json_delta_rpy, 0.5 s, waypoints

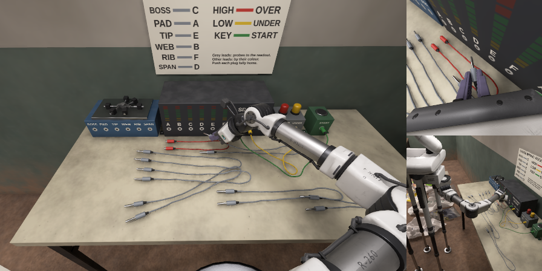R 766 167 857, 19 63 -75, 96 -28 2, 12. Base. Head 20 44. Camera 248 27 1371, 68 24 -69, 34 -94 0

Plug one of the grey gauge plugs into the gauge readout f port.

{"arm": {"position": {"x": -7.0, "y": -18.4, "z": 19.4}, "rotation": {"roll": 0.5, "pitch": -0.3, "yaw": -21.9}, "grip": 0.00}, "base": {"forward": -0.3, "left": 0.0, "turn_left": 0.0}}
